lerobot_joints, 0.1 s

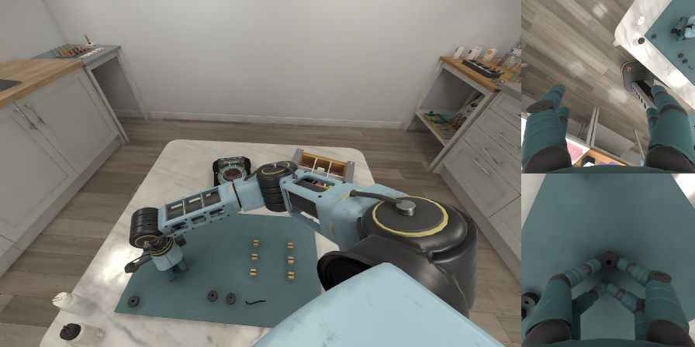R joints 59 18 -85 83 -119 81 -108, 451 -33 24, 0 0 -100, 99 -11 0, 18, tips 18 -16 131, 19 19 131, -19 5 127, -19 -7 127. L joints 169 69 -135 102 121 -115 109, 359 372 475, 0 0 -100, -19 -98 0, 112, tips 19 66 131, 19 -66 131, -19 -66 131, -19 66 131. Torso joints 810. Base. Head -43 46. Camera 113 -53 652, 51 -48 -71, -68 -73 0
{"right_j1.pos": 59.3, "right_j2.pos": 18.4, "right_j3.pos": -85.3, "right_j4.pos": 83.1, "right_j5.pos": -118.6, "right_j6.pos": 81.5, "right_j7.pos": -107.8, "right_grip.pos": 17, "right_thumb_x.pos": 18.1, "right_thumb_y.pos": -15.9, "right_thumb_z.pos": 130.6, "right_index_x.pos": 18.6, "right_index_y.pos": 18.8, "right_index_z.pos": 131.3, "right_middle_x.pos": -18.6, "right_middle_y.pos": 4.7, "right_middle_z.pos": 126.9, "right_ring_x.pos": -18.6, "right_ring_y.pos": -7.5, "right_ring_z.pos": 127.1, "left_j1.pos": 169.5, "left_j2.pos": 68.6, "left_j3.pos": -134.7, "left_j4.pos": 102.4, "left_j5.pos": 120.7, "left_j6.pos": -115.5, "left_j7.pos": 109.2, "left_grip.pos": 100, "left_thumb_x.pos": 18.6, "left_thumb_y.pos": 66.1, "left_thumb_z.pos": 131.0, "left_index_x.pos": 18.6, "left_index_y.pos": -66.1, "left_index_z.pos": 131.0, "left_middle_x.pos": -18.6, "left_middle_y.pos": -66.1, "left_middle_z.pos": 131.1, "left_ring_x.pos": -18.6, "left_ring_y.pos": 66.1, "left_ring_z.pos": 131.0, "t1.pos": 810.4, "forward.pos": 0.0, "left.pos": 0.0, "turn_left.pos": 0.0, "pan.pos": -43.0, "tilt.pos": 45.5}

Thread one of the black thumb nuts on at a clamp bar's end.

{"right_j1.pos": 60.6, "right_j2.pos": 19.3, "right_j3.pos": -84.4, "right_j4.pos": 85.6, "right_j5.pos": -117.5, "right_j6.pos": 83.4, "right_j7.pos": -107.1, "right_grip.pos": 3, "right_thumb_x.pos": 18.1, "right_thumb_y.pos": -5.2, "right_thumb_z.pos": 126.5, "right_index_x.pos": 18.6, "right_index_y.pos": 0.2, "right_index_z.pos": 124.3, "right_middle_x.pos": -18.6, "right_middle_y.pos": 0.0, "right_middle_z.pos": 124.3, "right_ring_x.pos": -18.6, "right_ring_y.pos": -2.9, "right_ring_z.pos": 125.0, "left_j1.pos": 169.5, "left_j2.pos": 68.6, "left_j3.pos": -134.7, "left_j4.pos": 102.5, "left_j5.pos": 120.7, "left_j6.pos": -115.5, "left_j7.pos": 109.2, "left_grip.pos": 100, "left_thumb_x.pos": 18.6, "left_thumb_y.pos": 66.1, "left_thumb_z.pos": 131.0, "left_index_x.pos": 18.6, "left_index_y.pos": -66.1, "left_index_z.pos": 131.0, "left_middle_x.pos": -18.6, "left_middle_y.pos": -66.1, "left_middle_z.pos": 131.1, "left_ring_x.pos": -18.6, "left_ring_y.pos": 66.1, "left_ring_z.pos": 131.0, "t1.pos": 810.5, "forward.pos": -0.1, "left.pos": 0.1, "turn_left.pos": 0.0, "pan.pos": -43.0, "tilt.pos": 45.5}
